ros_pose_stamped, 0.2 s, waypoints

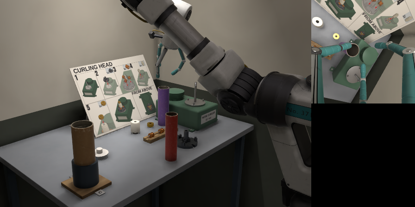R -152 -716 243, -21 -47 -86, -94 -15 31, 67, tips 0 -40 200, 35 20 199, -34 20 199. Base. Camera 858 266 575, -66 -68 -32, -71 70 0
pose: {position: {x: -0.1515, y: -0.7160, z: 0.2431}, orientation: {x: 0.757, y: -0.597, z: 0.067, w: 0.258}}
gripper: {position: 0.0672}
thumb: {thumb_x: 0.0000, thumb_y: -0.0402, thumb_z: 0.1997}
index: {index_x: 0.0345, index_y: 0.0204, index_z: 0.1991}
middle: {middle_x: -0.0343, middle_y: 0.0199, middle_z: 0.1993}
base: {forward: 0.0000, left: 0.0000, turn_left: 0.000}

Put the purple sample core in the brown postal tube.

pose: {position: {x: -0.1517, y: -0.7161, z: 0.2389}, orientation: {x: 0.760, y: -0.600, z: 0.064, w: 0.241}}
gripper: {position: 0.0612}
thumb: {thumb_x: 0.0000, thumb_y: -0.0367, thumb_z: 0.1997}
index: {index_x: 0.0315, index_y: 0.0179, index_z: 0.1991}
middle: {middle_x: -0.0313, middle_y: 0.0179, middle_z: 0.1993}
base: {forward: 0.0002, left: -0.0001, turn_left: 0.000}
